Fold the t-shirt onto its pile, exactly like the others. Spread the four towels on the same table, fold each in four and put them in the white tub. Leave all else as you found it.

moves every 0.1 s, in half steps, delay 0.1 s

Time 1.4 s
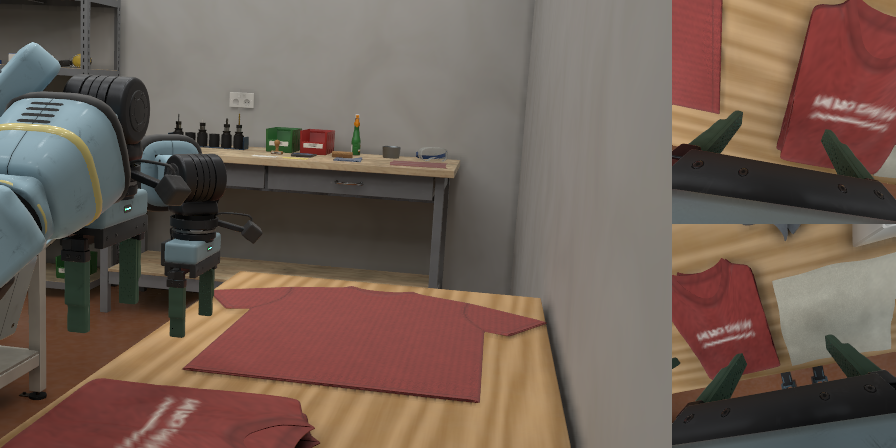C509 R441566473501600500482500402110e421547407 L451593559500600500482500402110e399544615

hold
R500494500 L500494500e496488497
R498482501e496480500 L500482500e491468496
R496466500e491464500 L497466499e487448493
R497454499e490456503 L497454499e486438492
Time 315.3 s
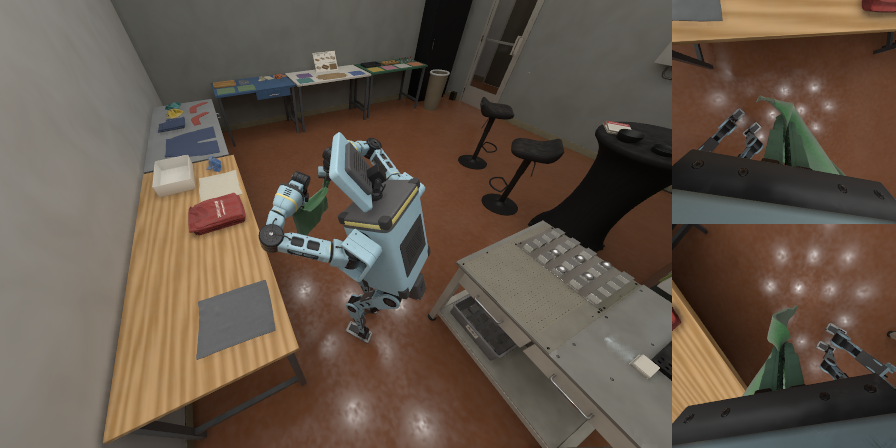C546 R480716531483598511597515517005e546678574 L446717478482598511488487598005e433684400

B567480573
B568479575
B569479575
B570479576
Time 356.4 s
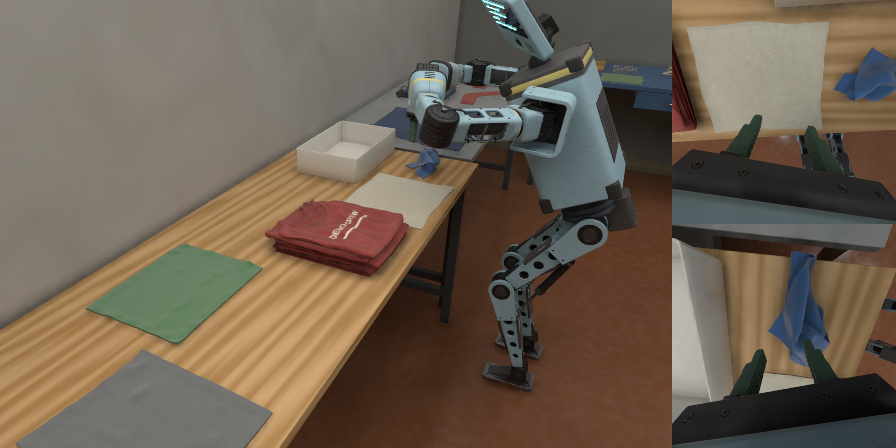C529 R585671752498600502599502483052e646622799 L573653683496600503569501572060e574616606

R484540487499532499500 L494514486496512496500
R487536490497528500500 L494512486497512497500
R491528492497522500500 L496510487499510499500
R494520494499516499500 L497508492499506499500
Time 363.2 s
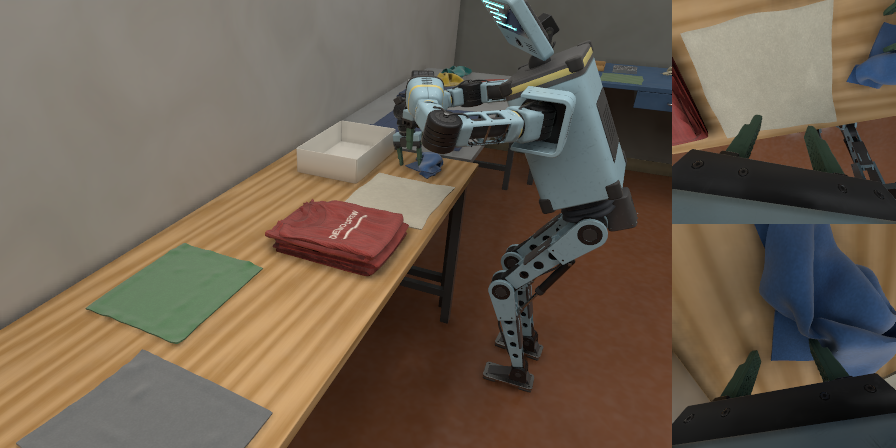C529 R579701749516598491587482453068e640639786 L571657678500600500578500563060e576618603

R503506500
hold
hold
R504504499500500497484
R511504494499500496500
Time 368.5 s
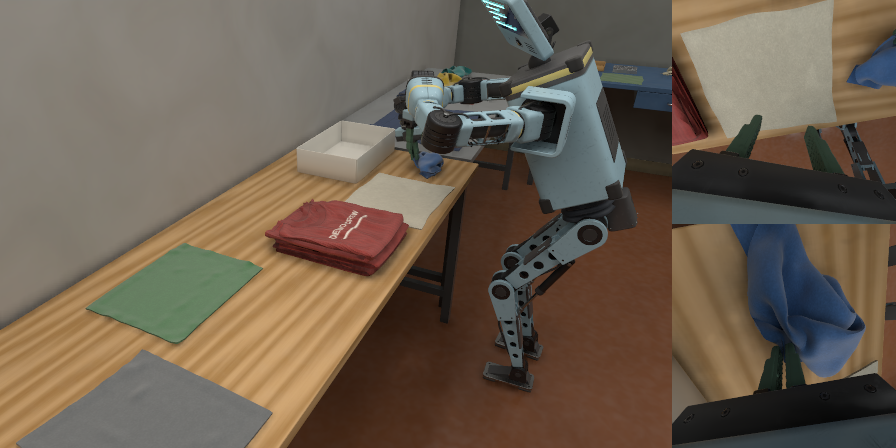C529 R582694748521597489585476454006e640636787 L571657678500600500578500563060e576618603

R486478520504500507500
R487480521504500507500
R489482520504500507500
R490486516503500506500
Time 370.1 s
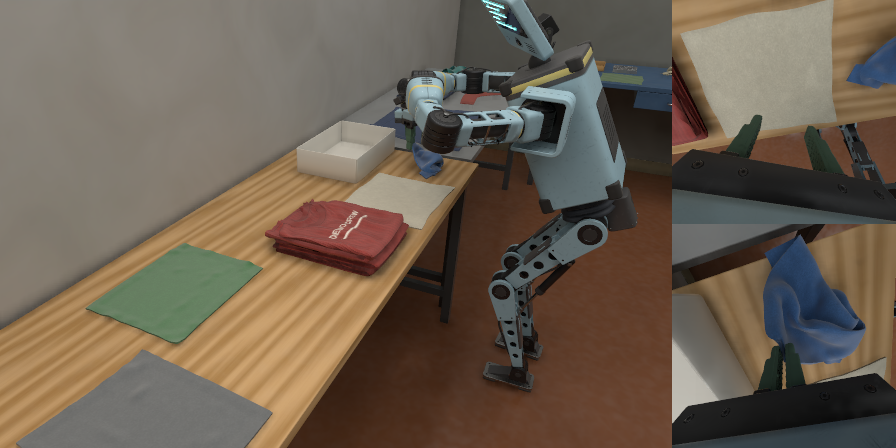C529 R578680759509600495585490449006e643629795 L571657678500600500578500563060e576618603

R509464531504508504500
R509464531503508506500
R509466531503510506500
R510466532504510504500
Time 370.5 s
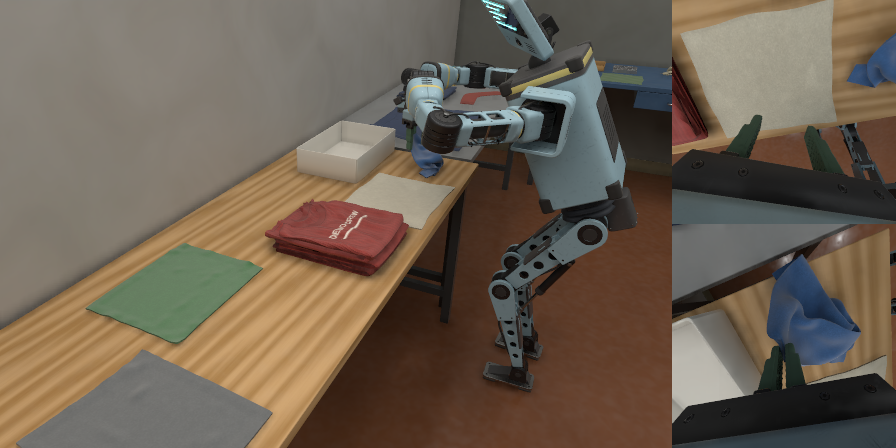C529 R580672766505600497582495444006e647625800 L571657678500600500578500563060e575618603

R513466532503510503500
R513468532501510504500
R510472532501510504500
R509476528501508501500
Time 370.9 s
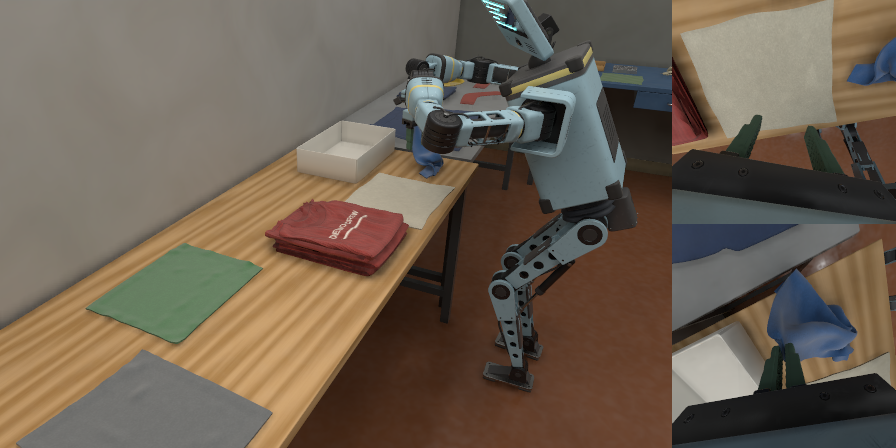C529 R583665773501600499578499437006e651621805 L571657678500600500578500563060e576618603

R507480521501506501500
R507486516501504501500
hold
hold
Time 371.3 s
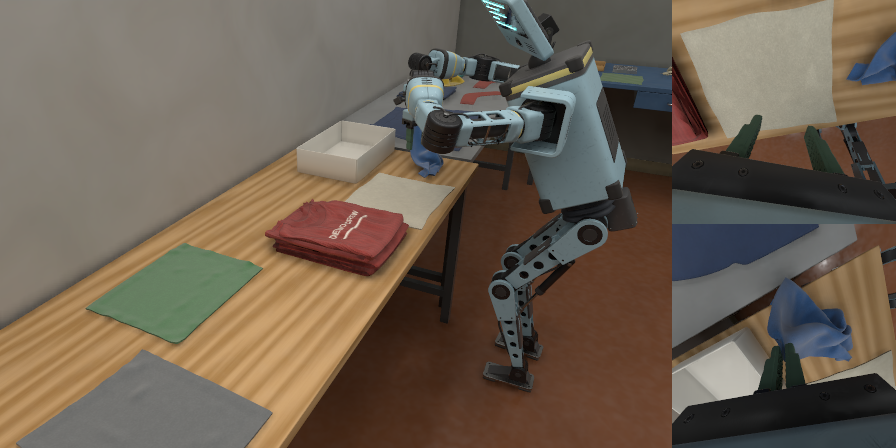C529 R585661778500600500575500434006e654619808 L571657678500600500578500563060e575618603

R500500500
hold
hold
R500500500500502500500
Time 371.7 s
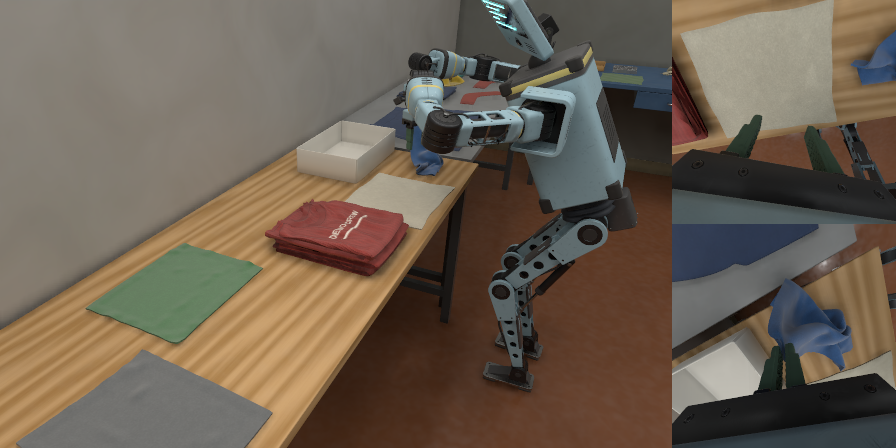C529 R585661778500600500575500434006e655619808 L571657678500600500578500563060e576618603

hold
hold
hold
hold
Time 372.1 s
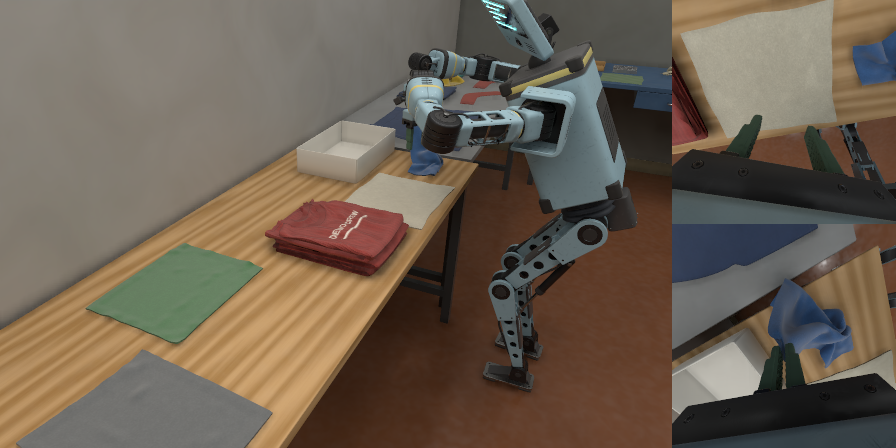C529 R585661778500600500575500434006e655619808 L571657678500600500578500563060e576618603

hold
hold
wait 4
L503506514501500499495
L506514531501498499500
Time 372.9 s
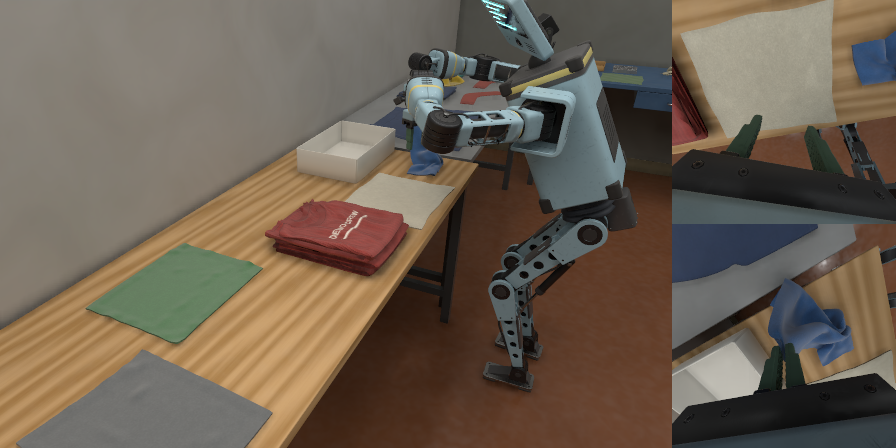C529 R585661778500600500575500434006e654619808 L571657678500600500578500563060e576618603

L509520545
L512524554501496499500
L512530559501494499500
L512532562
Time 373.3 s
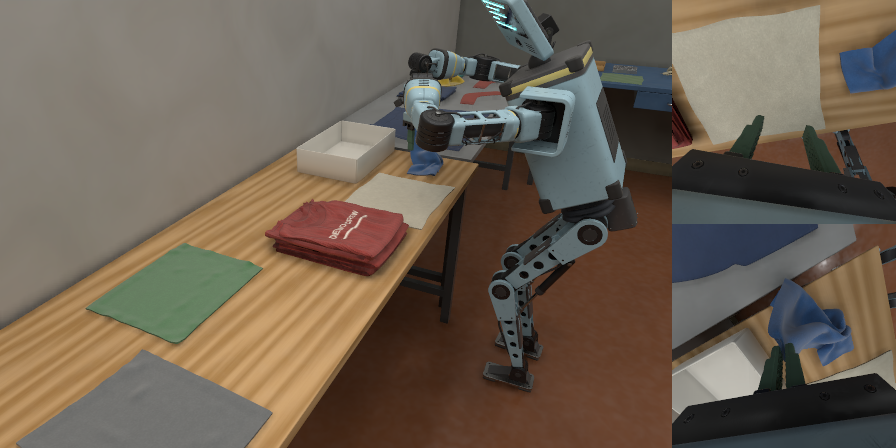C529 R585661778500600500575500434006e654619808 L574662689501600501576499565055e572620611

L512532565503496500500
L512534565501494499500
L513534564501496499500e492510557
L513536564503496500500
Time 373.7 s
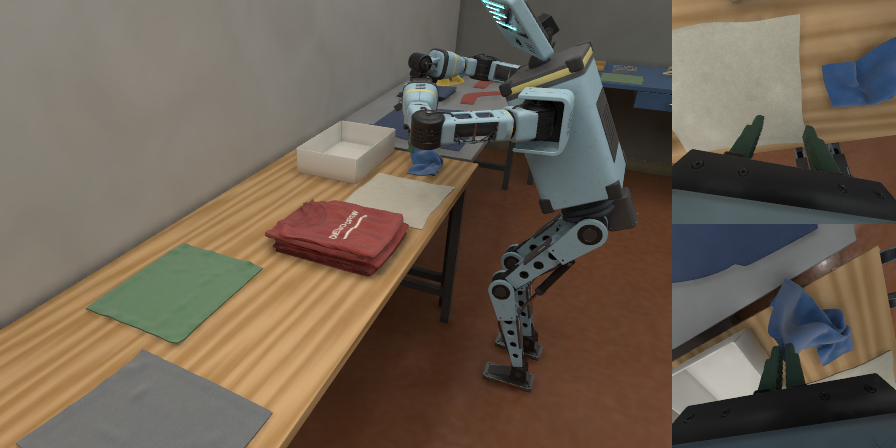C529 R585661778500600500575500434006e654619808 L577670703502600501574498567055e569624624

L512536562503496500500
L510536561501496499500
L510538561501496499500
L510538561
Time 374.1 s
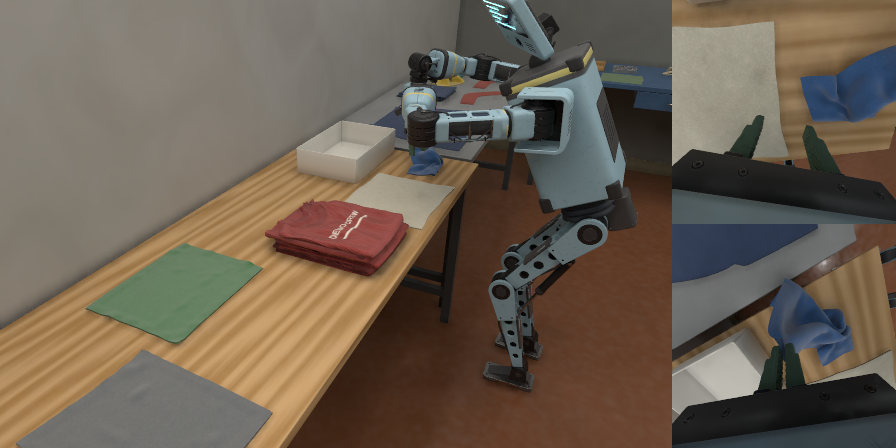C529 R585661778500600500575500434006e655619808 L579678717503600502572496570055e569627637

L512538559
L510540558
L509538554e510516552
L507536547e510512547
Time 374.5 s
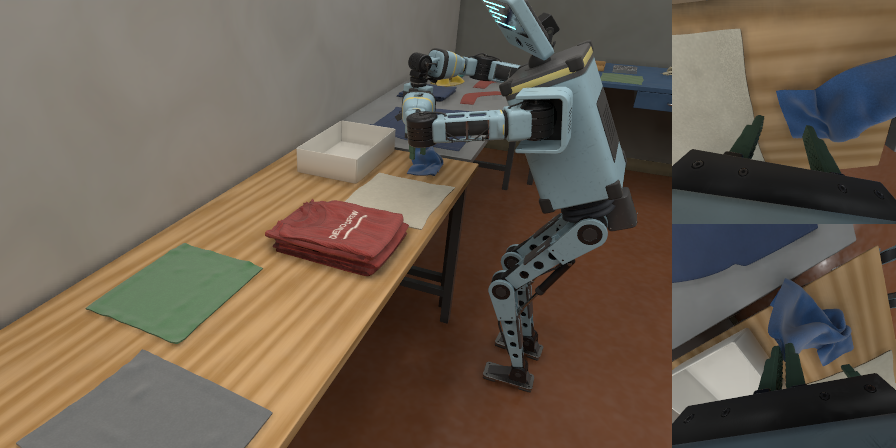C529 R585661778500600500575500434006e655619808 L582687730503600502571496570055e571632650

L506528537
L503518525
L501508513
hold
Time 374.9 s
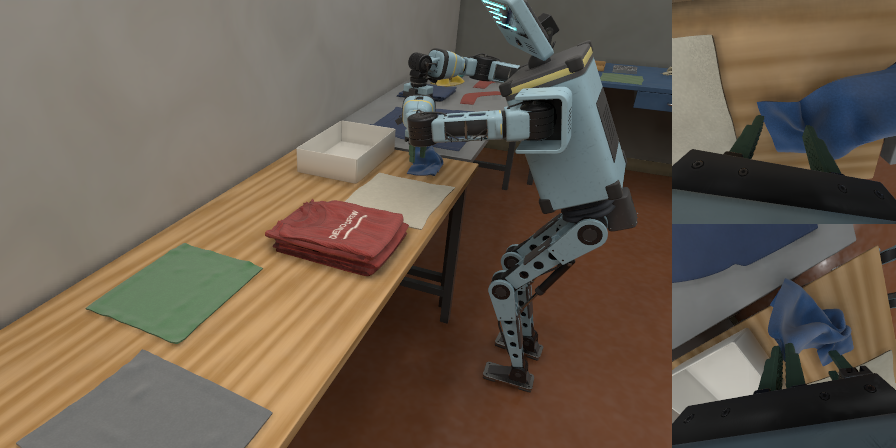C529 R585661778500600500575500434006e654619808 L583692737503600502571496570055e573635659

L500500500
hold
hold
L500508500
L499516501
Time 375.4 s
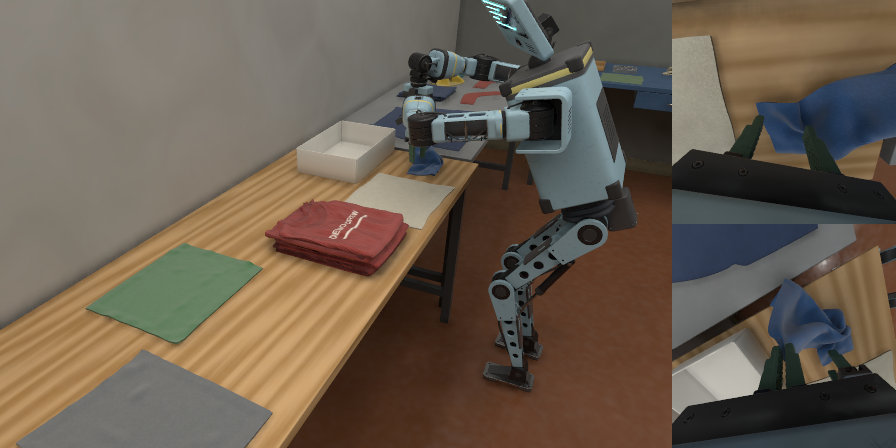C529 R585661778500600500575500434006e654619808 L583692737503600503571496570055e573635659

L497524503
L496530501
L496534501
L496532501
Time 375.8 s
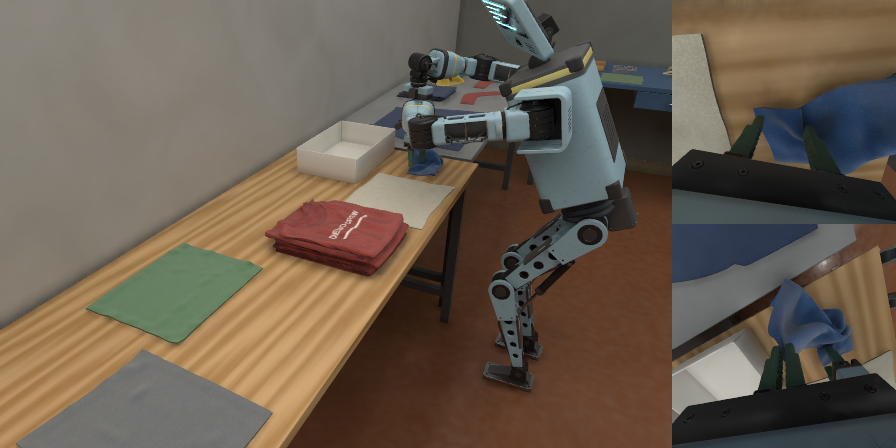C529 R585661778500600500575500434006e654619808 L582698738503600503571496570055e573638659

L499526501
L499516501
L499508501
hold
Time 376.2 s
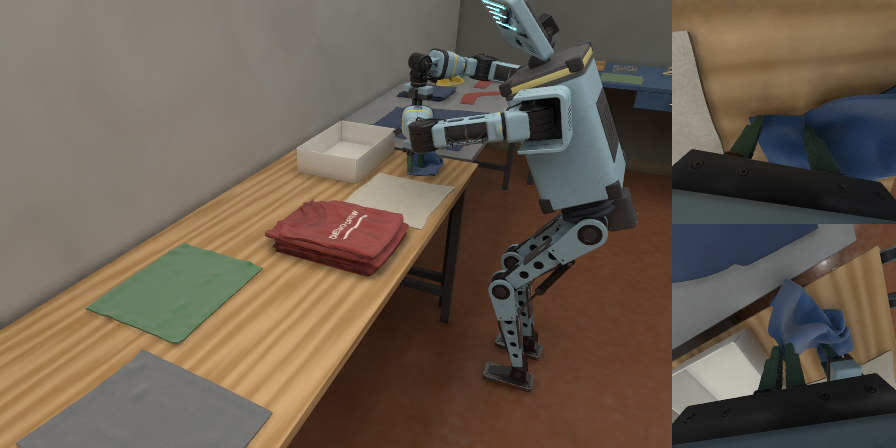C529 R585661778500600500575500434006e654619808 L582703738503600503571496570055e574641660

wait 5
L500504500
hold
L500506500
hold
hold
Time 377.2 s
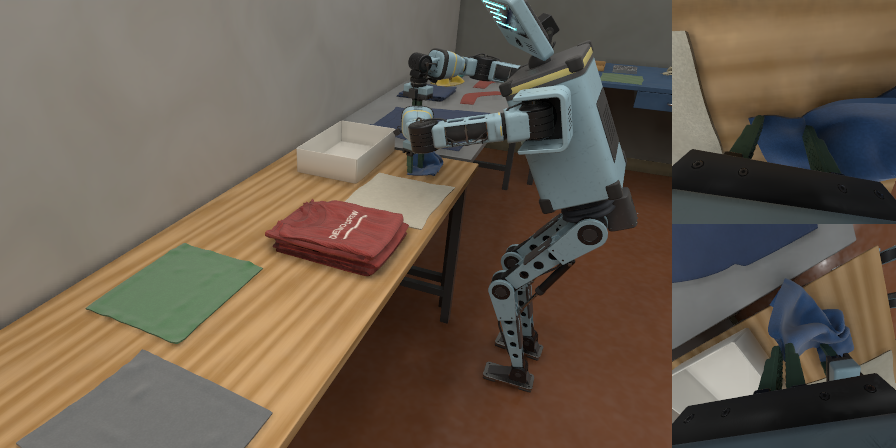C529 R585661778500600500575500434006e654619808 L582703738503600503571496570055e574641660

R499500501
hold
L501504501499500501490
L506504506499500501490
L509506508500500500490
L506506503500500500496
R500500500 L503504500
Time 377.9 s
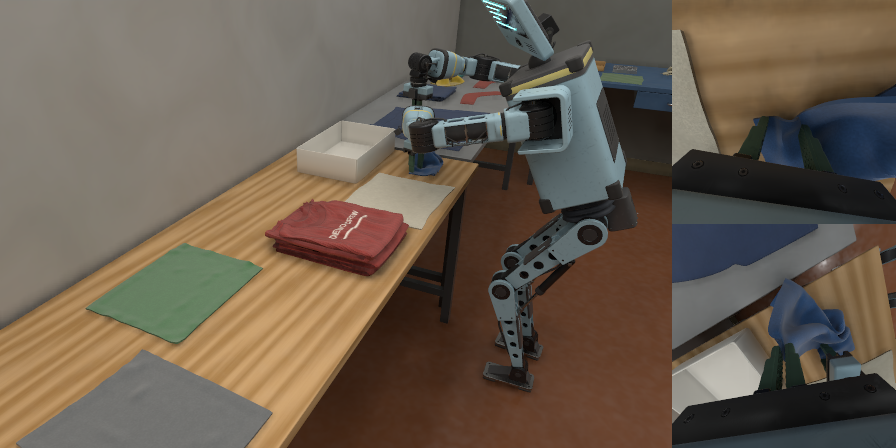C529 R585661778500600500575500434006e654619808 L583703739502600503571496570043e575641661

hold
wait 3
L501504501499500499490
L506506506499500499490
L510506507500500500490
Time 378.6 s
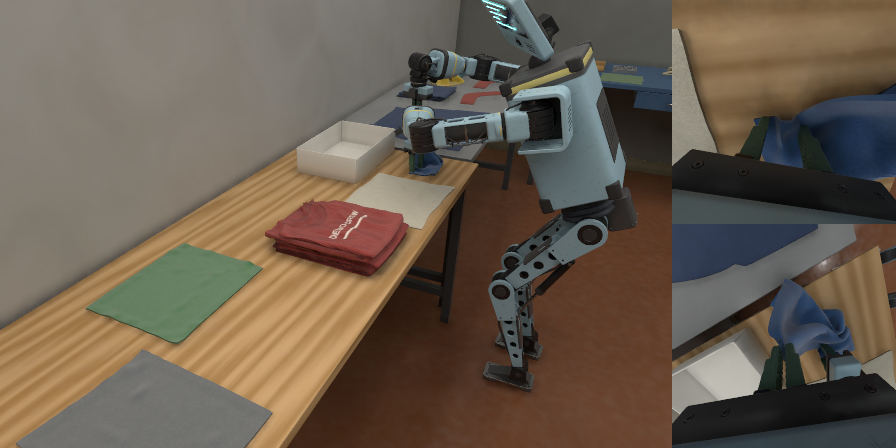C529 R585661778500600500575500434006e654619808 L583703739503600503571496570036e575641661

hold
hold
hold
hold
L503506503500502500490
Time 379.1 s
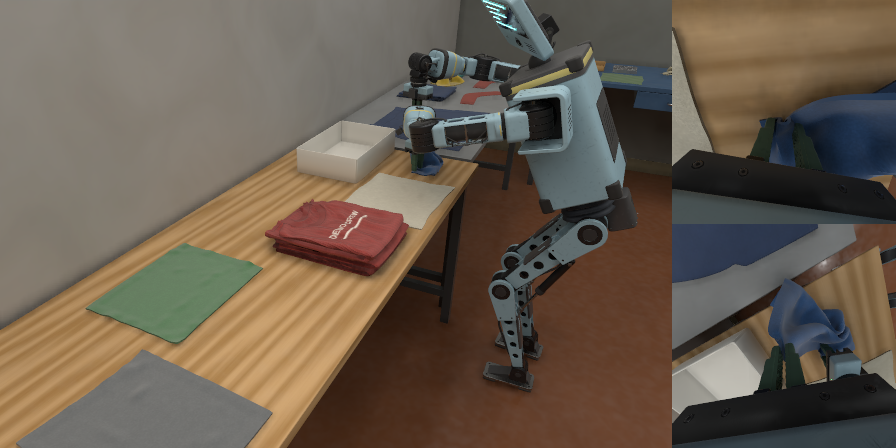C529 R585661778500600500575500434006e654619808 L584703740502600503571496570026e575641662

L506506506
L504506504
L504506504
hold
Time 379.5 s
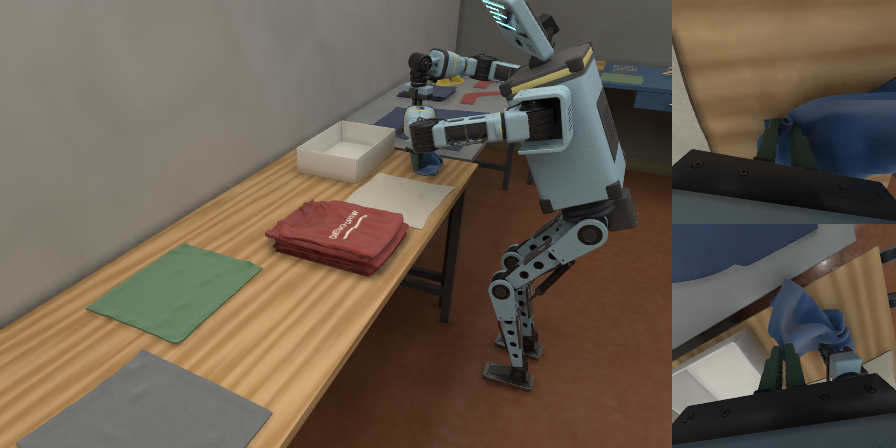C529 R585661778500600500575500434006e654619808 L585703741502600503572496569016e575641663

hold
L503506500500500500492
L504506501500500500492
L506506506499500499492
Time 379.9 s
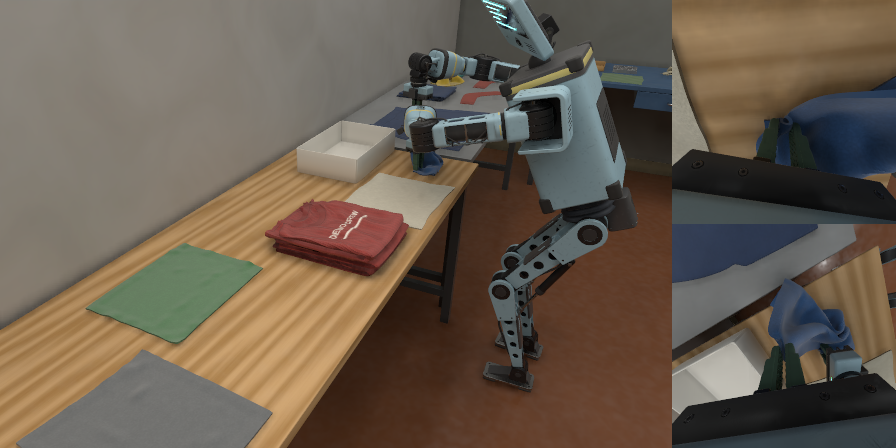C529 R585661778500600500575500434006e654619808 L585703741502600503572496569012e576641663

L506506506499498499494
L504506504500500500494
hold
L500506500500500500500
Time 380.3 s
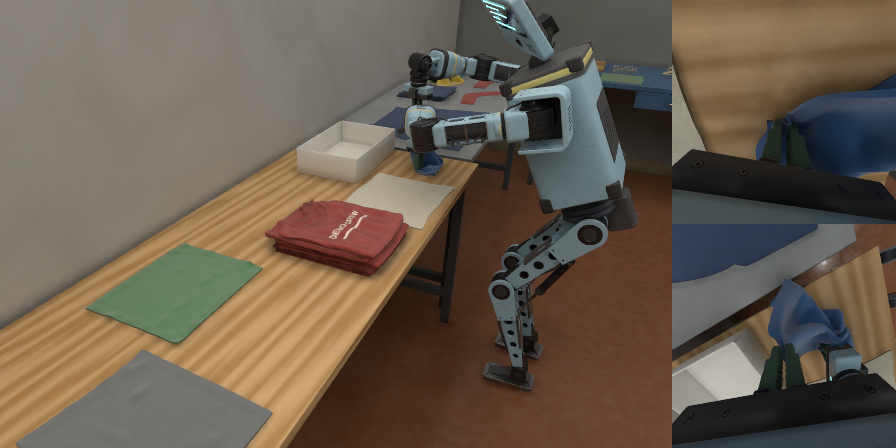C529 R585661778500600500575500434006e654619808 L586703742502600503572496570008e576642664

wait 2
R500500500500502500500 L499494496
R500498500500504500500 L494480492499500501500
R500494500500506500500 L489464486497500503500
R503492500500506500500 L489452483496500501500
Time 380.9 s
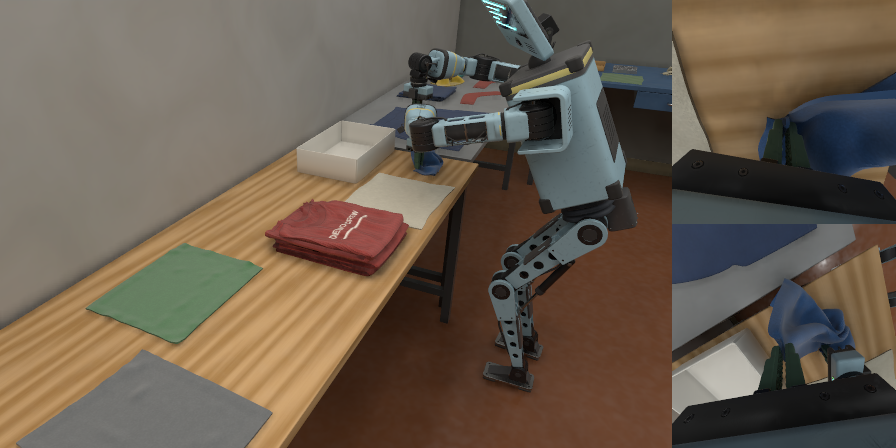C529 R585661778500600500574500433006e655619808 L585701741502600502572497570006e575641663

R503492500500508500500 L489446480496498501500
R504490499500512500500 L490444476
R506488497500512500500 L488442472
R507484496500512500500 L487444470e489468475
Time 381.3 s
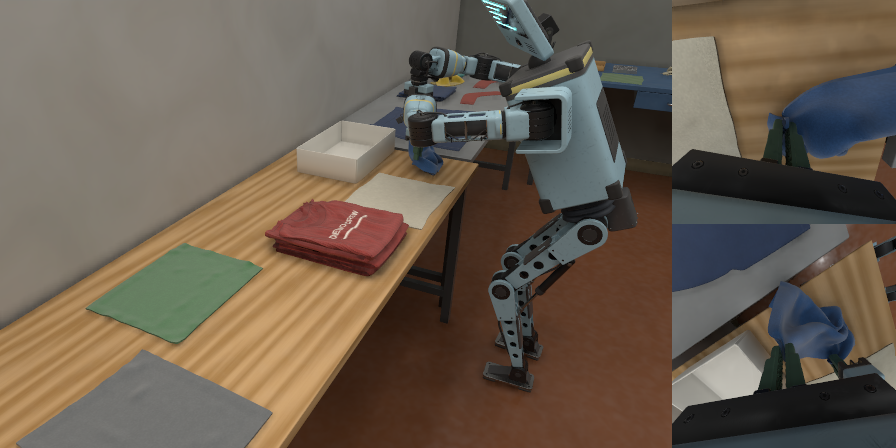C529 R586659778500600500570500428006e655618809 L583690737501600500571499570006e573635660

R510482496500514500500 L488444472e488462472
R513480496500514500500 L488444469e490468473
R516478493501512499500 L488444469499498501500
R514474491501512499500 L487444470
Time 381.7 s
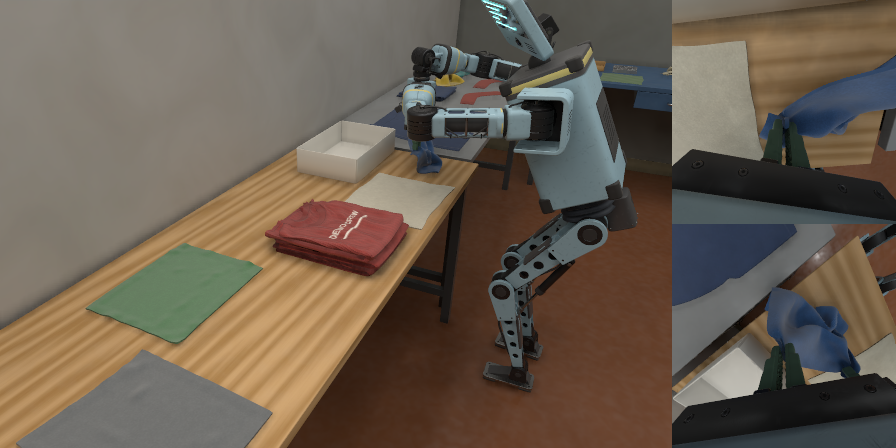C529 R588655777500600500562500422006e656616809 L580677730501600500571499570006e570628653

R515474490500514500500e511472506 L488444472
R518474493500514500500e511466506 L488446472
R520472491500514500500e510470504 L490446473
R518472490500514500500 L491446475
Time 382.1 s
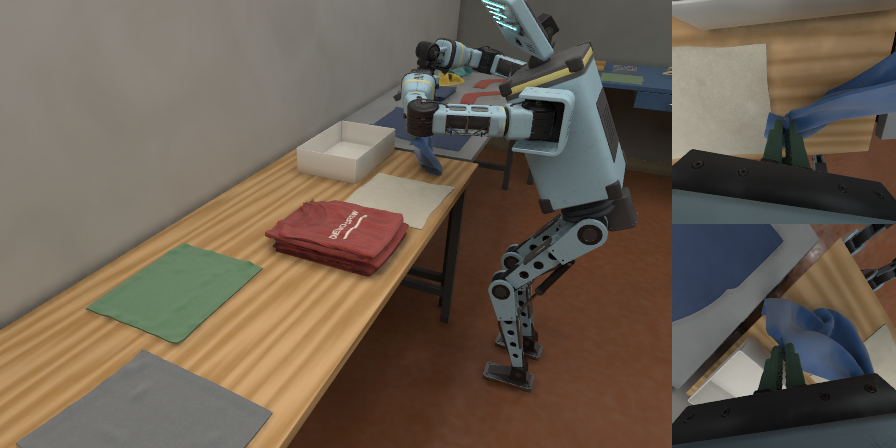C529 R591649775500600500554501416006e658611810 L577665724500600500570500571006e569622648

R518468487500514500500 L496442476500498500500e500452477
R521468484499516499500e509470503 L501444476e501448476
R525464480499516499500e514458500 L505442475e504450479
R527460476500516500500e513462499 L510442473e507446473
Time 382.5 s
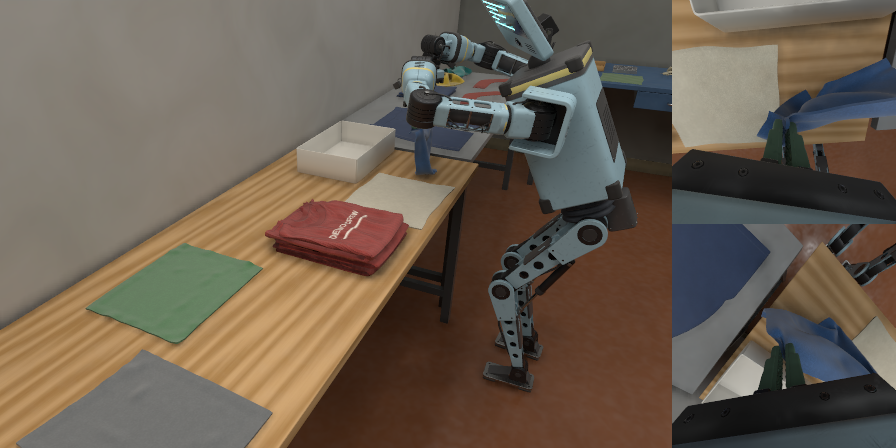C529 R596643772500600500545500410006e660605811 L576652718500600500570500572006e569613643

R528458474500516500500 L515444470500498500500e507452476
R528458474500516500500e507480499 L520444472e510454476
R528456477500516500500e516454493 L521444476e511448477
R532458479500516497500e518450493 L522448477499498499500e513458484
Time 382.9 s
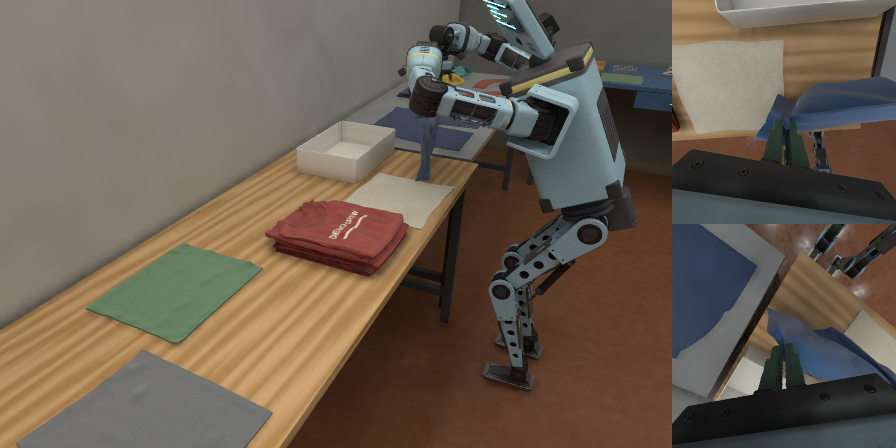C529 R602633766499600500533500406006e662598811 L579639712500600501569500572006e571601637

R532448479500518500500 L522442480e514456486
R534456480501516499500 L522446480e518450484
R534454483500516500500 L524446481e518454487
R534454483499516499500 L528448480499498499500
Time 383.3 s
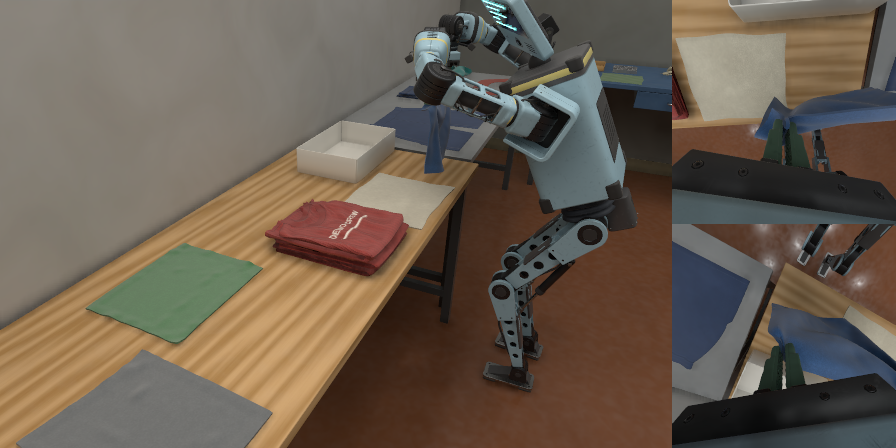C529 R609623761500600500521500402006e666589809 L584627708500600501569500573006e574591633

R534456483500516497500 L528452483
R531460486501514499500 L525456486499498501500
R524468490500510500500 L520468489
R517478494500508500500 L514476491
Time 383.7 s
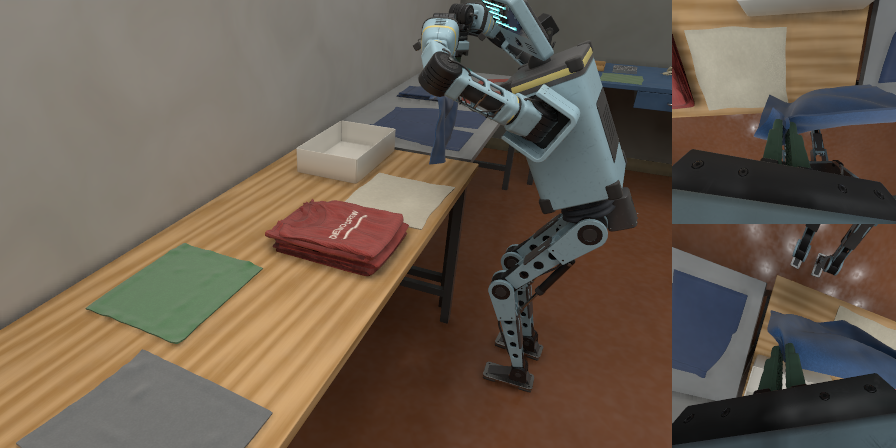C529 R616614757500600500510500400006e669583808 L590616704500600500568500573006e577585631

R508488497 L507488496
hold
hold
hold
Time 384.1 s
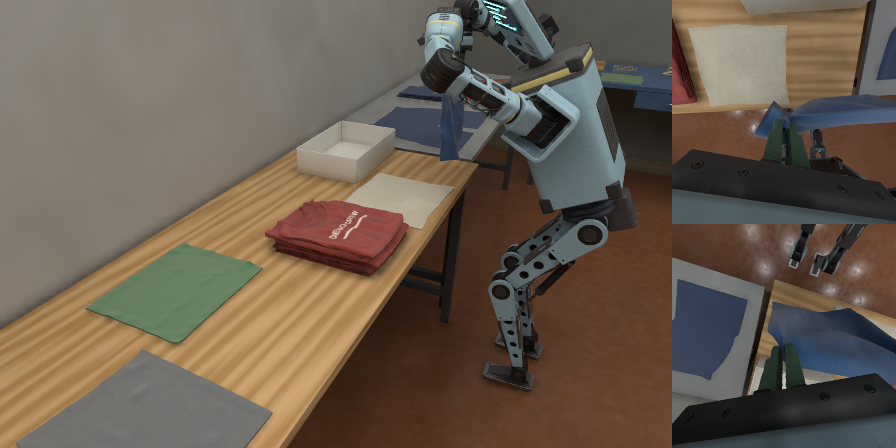C529 R619611756500600500506500400006e670581808 L592613703500600500568500574006e578583631

hold
hold
hold
hold
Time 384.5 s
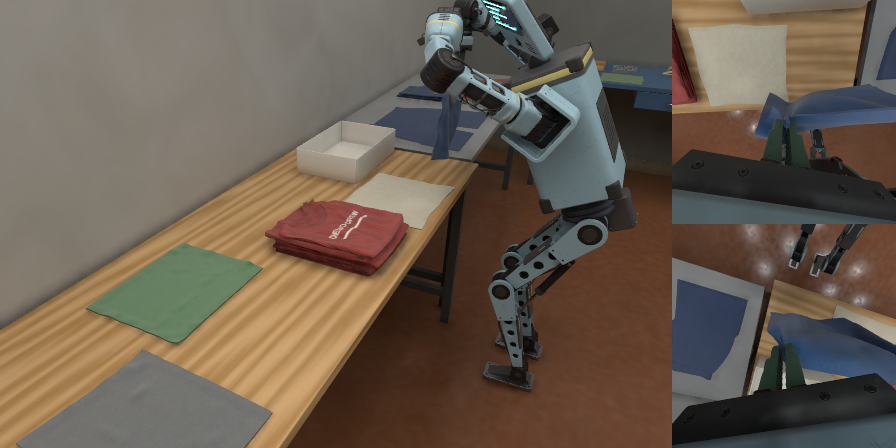C529 R619611756500600500506500400006e670581808 L592613703500600500568500574006e578583631

hold
hold
hold
hold
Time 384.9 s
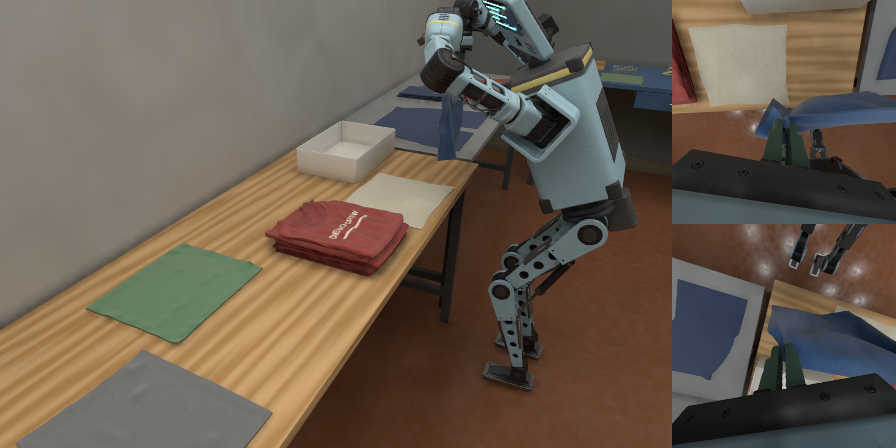C529 R619611756500600500506500400006e670581808 L592613703500600500568500574006e578583631

hold
hold
hold
hold
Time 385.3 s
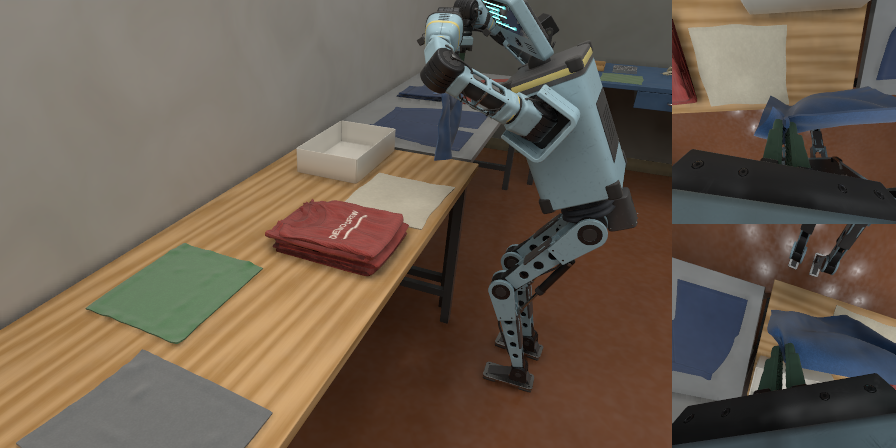C529 R619611756500600500506500400006e670581808 L592613703500600500568500574006e578583631

hold
hold
hold
hold
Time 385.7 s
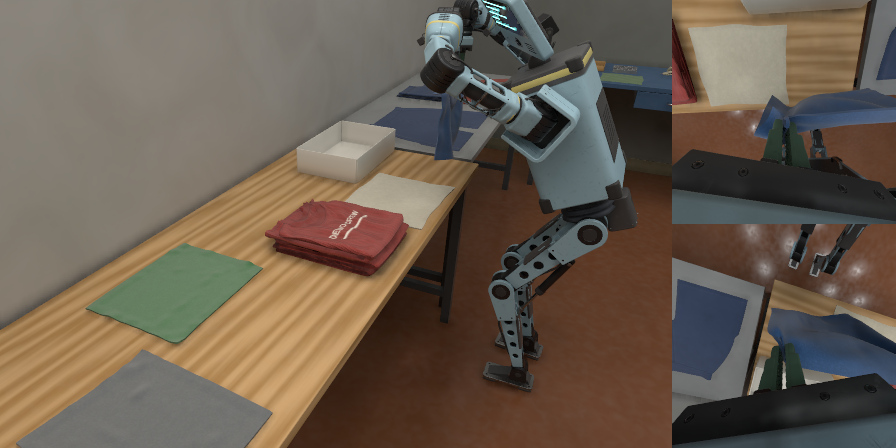C529 R619611756500600500506500400006e670581808 L592613703500600500568500574006e578583631

hold
hold
hold
hold
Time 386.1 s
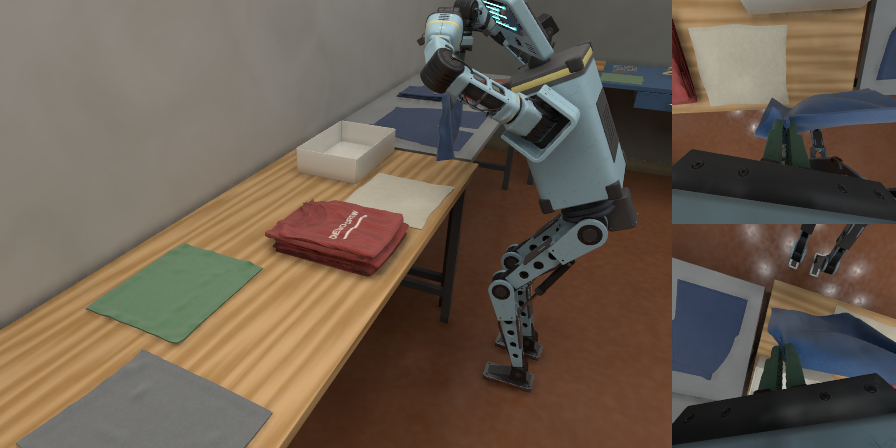C529 R619611756500600500506500400006e670581808 L592613703500600500568500574006e578583631

hold
hold
hold
hold
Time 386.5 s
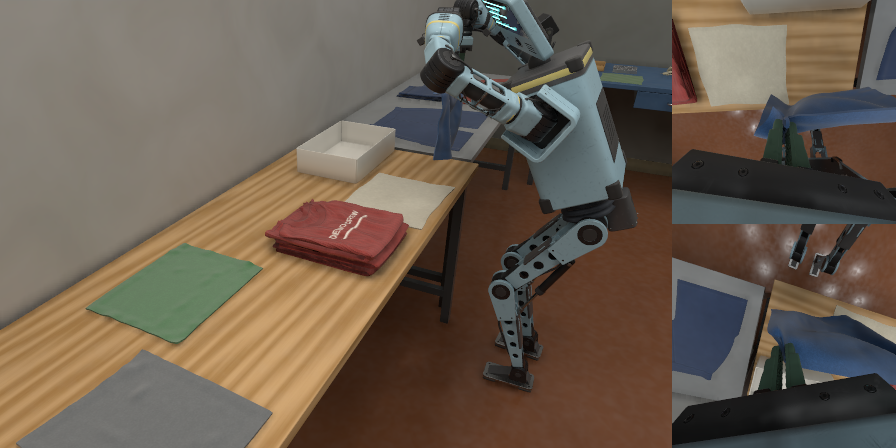C529 R619611756500600500506500400006e670581808 L592613703500600500568500574006e578583631

hold
hold
hold
hold
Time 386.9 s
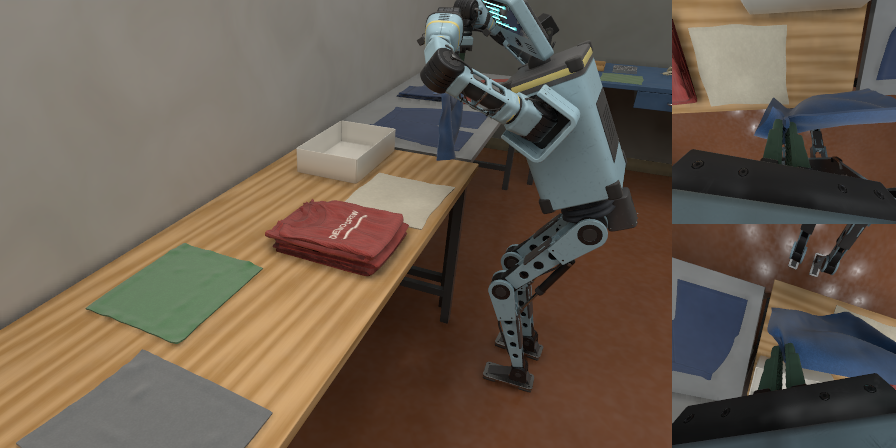C529 R619611756500600500506500400006e670581808 L592613703500600500568500574006e578583631

hold
hold
hold
hold
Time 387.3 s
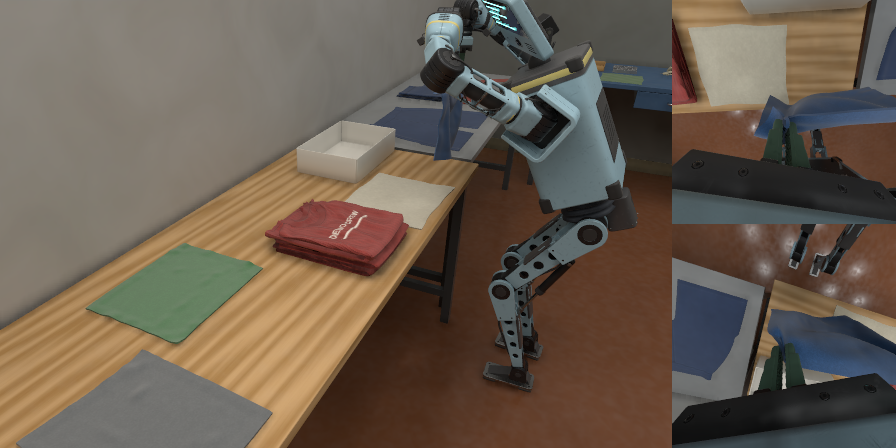C529 R619611756500600500506500400006e670581808 L592613703500600500568500574006e578583631

hold
hold
hold
hold
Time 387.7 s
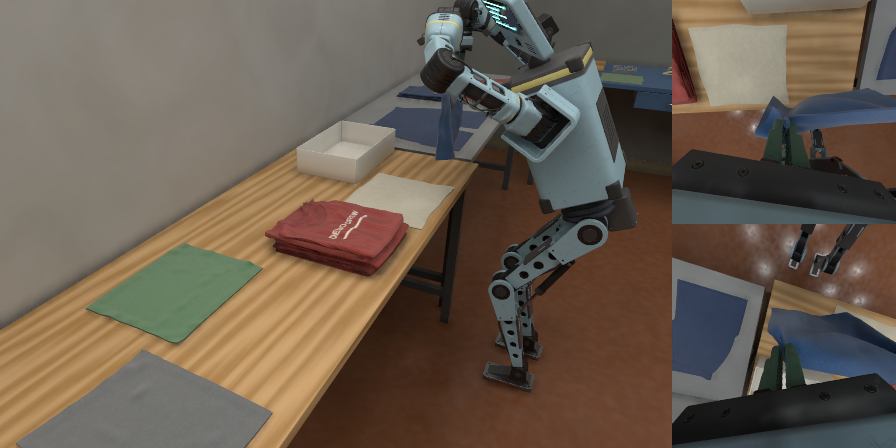C529 R619611756500600500506500400006e670581808 L592613703500600500568500574006e578583631

hold
hold
hold
hold
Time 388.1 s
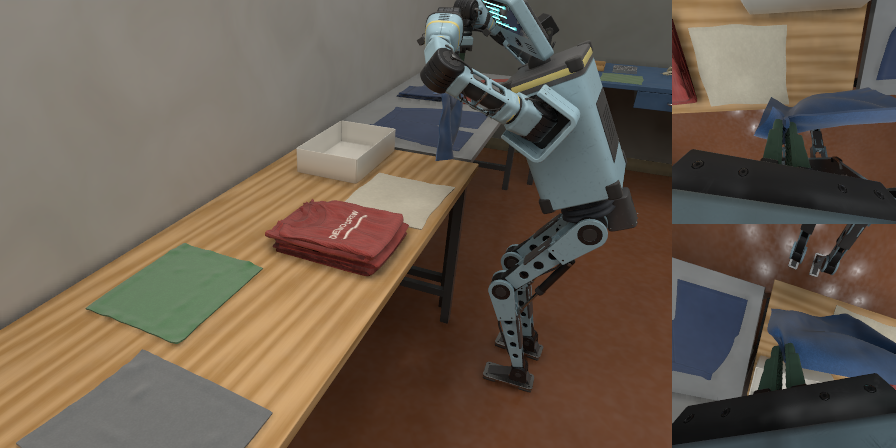C529 R619611756500600500506500400006e670581808 L592613703500600500568500574006e578583631

hold
hold
hold
hold
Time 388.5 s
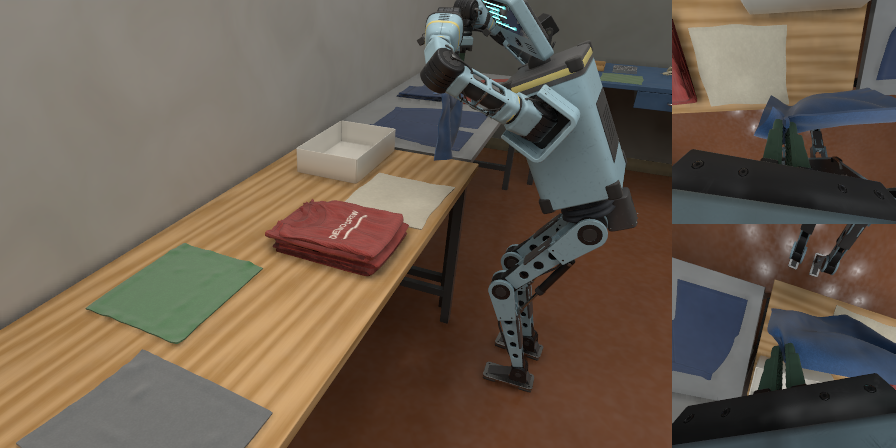C529 R619611756500600500506500400006e670581808 L592613703500600500568500574006e578583631

hold
hold
hold
hold
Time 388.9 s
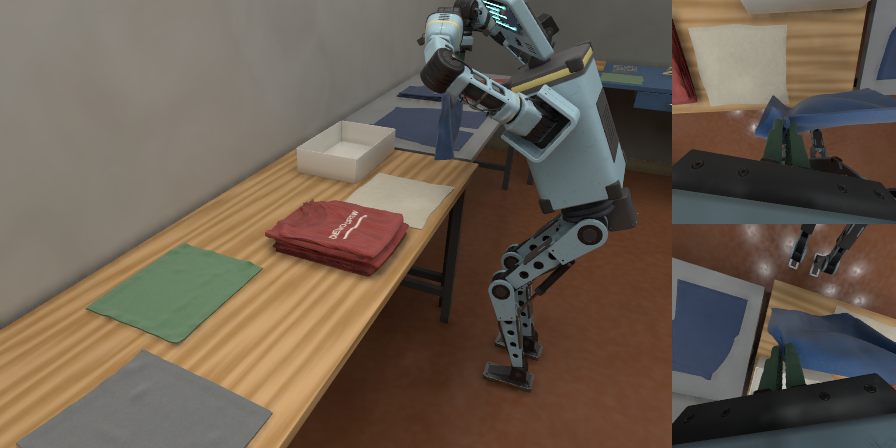C529 R619611756500600500506500400006e670581808 L592613703500600500568500574006e578583631

hold
hold
hold
hold
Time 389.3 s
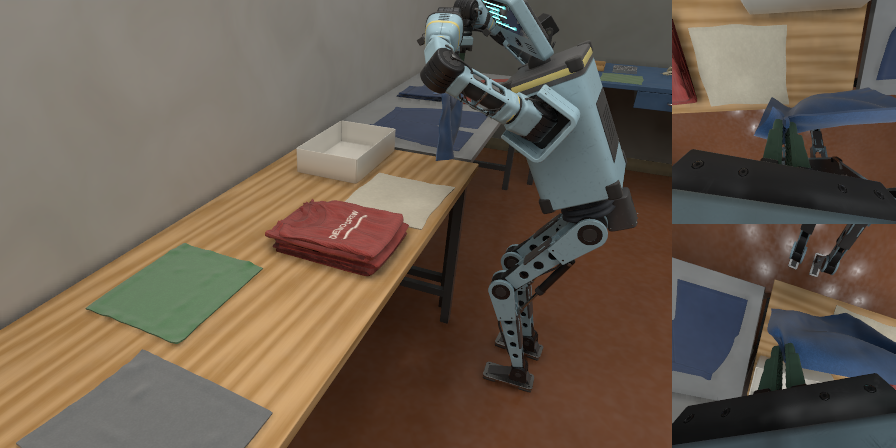C529 R619611756500600500506500400006e670581808 L592613703500600500568500574006e578583631

hold
hold
hold
hold
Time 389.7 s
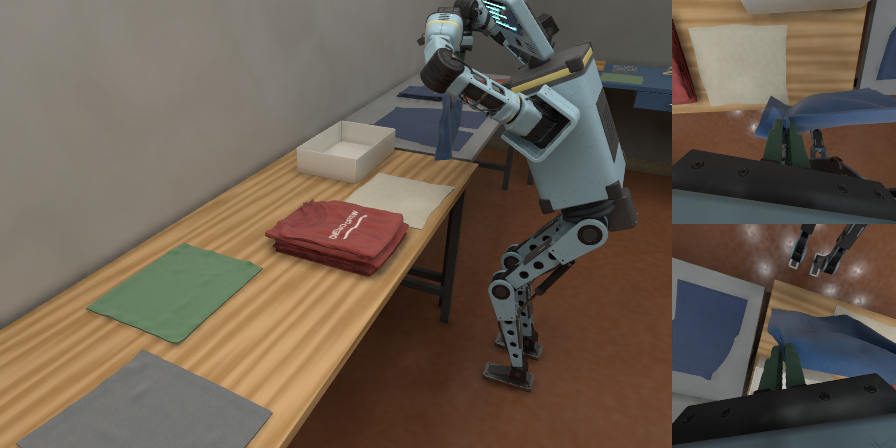C529 R619611756500600500506500400006e670581808 L592613703500600500568500574006e578583631

hold
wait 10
B499502500
B498505500
B496509501
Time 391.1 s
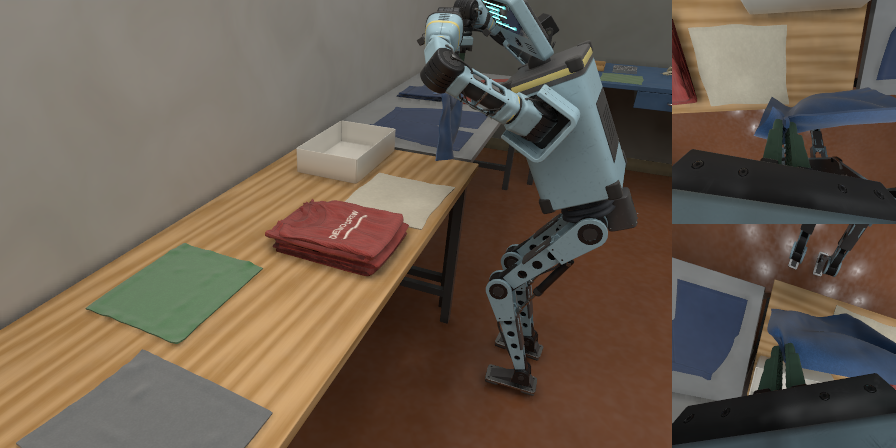C529 R619611756500600500506500400006e670581808 L592613703500600500568500574006e578583631

B494514501
B491518501
B490521501
B489525502
